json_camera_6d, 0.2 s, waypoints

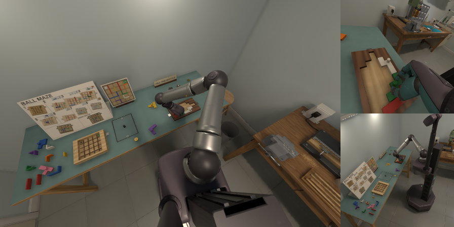R 74 -16 910, 13 27 95, 92 33 -22, 10, tips 15 29 125, 15 64 125, 6 44 73, -10 41 64, -21 39 59. Base. Camera 790, 0 -54 -84
{"arm": {"position": [0.074, -0.016, 0.910], "rotation": [0.378, -0.902, 0.210, 0.917, 0.333, -0.218], "gripper": 0.010, "thumb": [0.015, 0.029, 0.125], "index": [0.015, 0.064, 0.125], "middle": [0.006, 0.044, 0.073], "ring": [-0.010, 0.041, 0.064], "little": [-0.021, 0.039, 0.059]}, "base": [0.000, 0.000, 0.000]}

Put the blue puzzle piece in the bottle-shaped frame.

{"arm": {"position": [0.059, -0.036, 0.874], "rotation": [0.383, -0.901, 0.205, 0.914, 0.336, -0.228], "gripper": 0.013, "thumb": [0.015, 0.027, 0.125], "index": [0.015, 0.067, 0.125], "middle": [0.006, 0.044, 0.073], "ring": [-0.010, 0.041, 0.065], "little": [-0.021, 0.039, 0.059]}, "base": [0.000, 0.000, 0.000]}
